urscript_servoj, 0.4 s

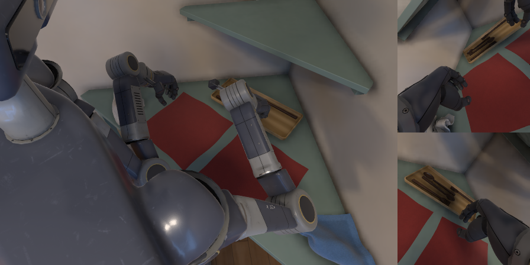R joints 25 53 -69 100 21 -93 55, 522 -70 123, -1 0 -100, 100 -4 -1, 20, tips 15 29 125, 23 65 125, 7 65 126, -10 40 66, -21 39 60. L joints -67 47 80 132 -31 -98 -42, 400 191 153, 0 0 -100, -100 0 0, 24, tips 15 -28 125, 21 -67 125, 4 -66 125, -12 -67 122, -28 -69 109. Torso joints 554. Base. Camera 30 -307 776, 42 41 -81, 65 -76 -5
servoj([0.4339, 0.9242, -1.2128, 1.7369, 0.3752, -1.6173, 0.9676]) # right
rq_move(201) # right
set_thumb([0.015, 0.029, 0.125]) # right
set_index([0.023, 0.065, 0.125]) # right
set_middle([0.007, 0.065, 0.126]) # right
set_ring([-0.010, 0.040, 0.066]) # right
set_little([-0.021, 0.039, 0.060]) # right
servoj([-1.1616, 0.8168, 1.3979, 2.3066, -0.5327, -1.7048, -0.7251]) # left
rq_move(191) # left
set_thumb([0.015, -0.028, 0.125]) # left
set_index([0.021, -0.067, 0.125]) # left
set_middle([0.004, -0.066, 0.125]) # left
set_ring([-0.012, -0.067, 0.122]) # left
set_little([-0.028, -0.069, 0.109]) # left
set_torso([0.554])
set_base([0.000, 0.000, 0.0000])

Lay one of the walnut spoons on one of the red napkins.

servoj([0.2753, 0.9667, -1.1744, 1.5282, 0.3531, -1.5300, 1.0020]) # right
rq_move(209) # right
set_thumb([0.015, 0.031, 0.125]) # right
set_index([0.023, 0.063, 0.125]) # right
set_middle([0.006, 0.063, 0.126]) # right
set_little([-0.021, 0.039, 0.059]) # right
rq_move(193) # left
set_thumb([0.015, -0.028, 0.124]) # left
set_little([-0.028, -0.068, 0.109]) # left
set_base([0.000, 0.000, -0.0002])
